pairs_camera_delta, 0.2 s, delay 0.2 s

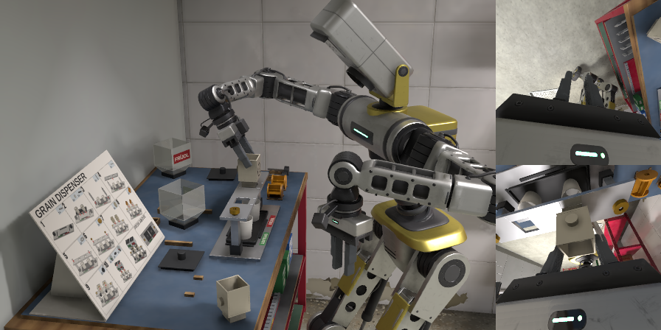R 5 -16 1853, 51 84 20, 20 -35 92, 55. L 194 205 1304, 3 94 35, -58 -27 77, 24. Base. Camera 1628, -3 -94 -35

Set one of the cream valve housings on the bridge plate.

R: position x=+1 y=+9 z=+3 grip=-10 | L: position x=+0 y=+0 z=+0 | base forward=+0 left=+0 turn_left=+0.0
